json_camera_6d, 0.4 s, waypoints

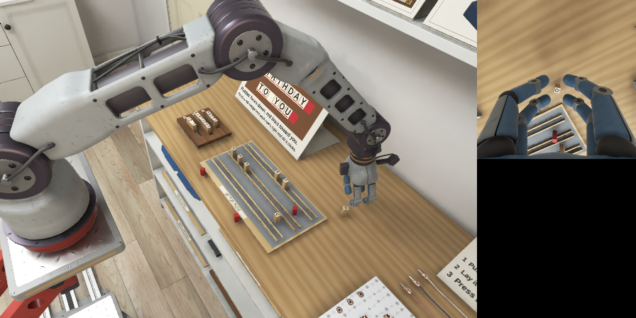R 326 98 948, 16 68 71, 9 71 -70, 21, tips 18 -19 146, 18 18 146, -18 18 146, -18 -18 146. Base. Camera 834, 1 -70 -72
{"arm": {"position": [0.326, 0.098, 0.948], "rotation": [0.982, -0.180, -0.052, 0.093, 0.710, -0.698], "gripper": 0.021, "thumb": [0.018, -0.019, 0.146], "index": [0.018, 0.018, 0.146], "middle": [-0.018, 0.018, 0.146], "ring": [-0.018, -0.018, 0.146]}, "base": [0.000, 0.000, 0.000]}

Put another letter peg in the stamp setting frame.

{"arm": {"position": [0.324, 0.112, 0.960], "rotation": [0.953, -0.107, -0.284, -0.127, 0.709, -0.694], "gripper": 0.021, "thumb": [0.018, -0.019, 0.146], "index": [0.018, 0.018, 0.146], "middle": [-0.018, 0.018, 0.146], "ring": [-0.018, -0.019, 0.146]}, "base": [0.000, 0.000, 0.000]}
